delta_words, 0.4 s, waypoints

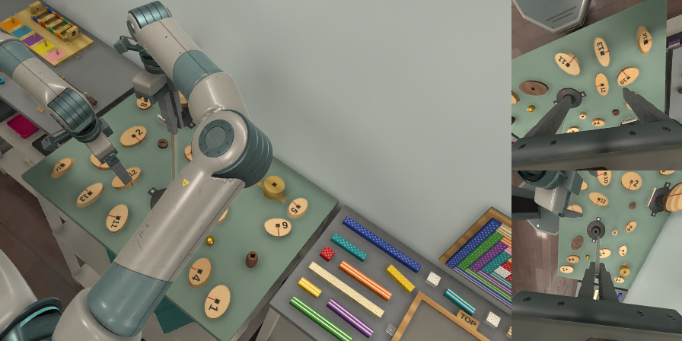R -75 861 720, 18 98 -11, 53 0 85, 9. L -239 1062 745, 20 96 17, -66 0 75, 118. Base. Camera 1199, 10 81 58, 99 -13 0

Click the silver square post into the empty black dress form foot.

R left 21 down 9 near 5 cw 4 tipleft 1 close 9 L right 0 B500500500
